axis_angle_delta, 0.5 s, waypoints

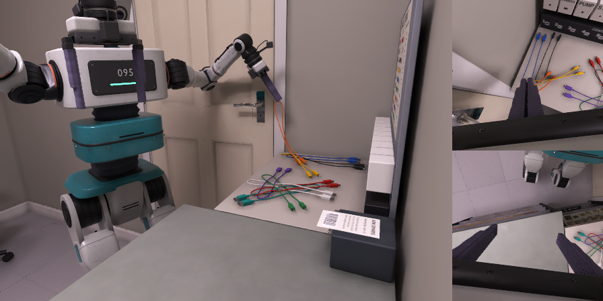R 351 -128 1133, 0 0 -100, 0 100 0, 128. L 254 595 1064, 36 40 -84, 75 -66 1, 2. Base. Camera 1013 -391 1193, -71 64 -27, 68 73 -4

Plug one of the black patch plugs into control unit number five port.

right position: 0.0 0.0 0.0
left position: 1.8 -2.3 8.5; rotation: 0.28 -0.35 -0.90 12.5; gripper: 0.0
base: 0.0 0.0 0.0
